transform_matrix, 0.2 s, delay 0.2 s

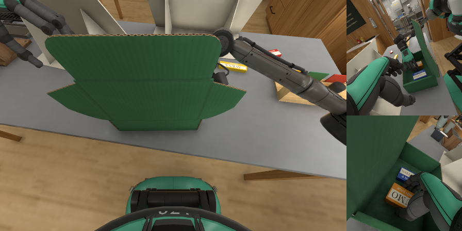R 413 1 27, -17 0 -98, 0 100 0, 53, tips 15 14 125, 21 82 125, 4 81 126, -12 81 122, -27 80 109. L 430 258 210, -19 -31 -93, -17 94 -28, 67, tips 15 -6 124, 21 -88 125, 4 -87 125, -12 -88 122, -27 -90 109. Base. Head 0 47. Camera 189 0 394, 46 0 -89, 0 -100 0
right matrix: -0.985 -0.004 -0.174 0.413 -0.004 1.000 -0.001 0.001 0.174 -0.001 -0.985 0.027; gripper: 0.053; thumb: 0.015 0.014 0.125; index: 0.021 0.082 0.125; middle: 0.004 0.081 0.126; ring: -0.012 0.081 0.122; little: -0.027 0.080 0.109
left matrix: -0.968 -0.165 -0.191 0.430 -0.100 0.945 -0.312 0.258 0.232 -0.282 -0.931 0.210; gripper: 0.067; thumb: 0.015 -0.006 0.124; index: 0.021 -0.088 0.125; middle: 0.004 -0.087 0.125; ring: -0.012 -0.088 0.122; little: -0.027 -0.090 0.109
base: 0.000 0.000 0.000
head: 0.001 0.819

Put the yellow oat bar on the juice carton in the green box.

right matrix: -0.985 -0.004 -0.174 0.414 -0.004 1.000 -0.002 0.001 0.174 -0.001 -0.985 0.032; gripper: 0.063; thumb: 0.015 0.007 0.125; index: 0.021 0.085 0.125; middle: 0.004 0.086 0.126; ring: -0.012 0.086 0.122; little: -0.027 0.088 0.109
left thumb: 0.015 -0.005 0.124; middle: 0.004 -0.088 0.125
head: 0.003 0.818
